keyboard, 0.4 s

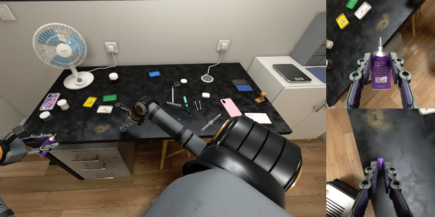R -200 617 425, -56 83 10, 25 5 97, 11. L -443 502 276, 25 73 63, 70 31 -64, 34. Camera 1415, 0 74 67, 100 0 0

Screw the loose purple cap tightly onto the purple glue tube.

R> d6 r3 w10 k26 e22 l2 x3 L> x4
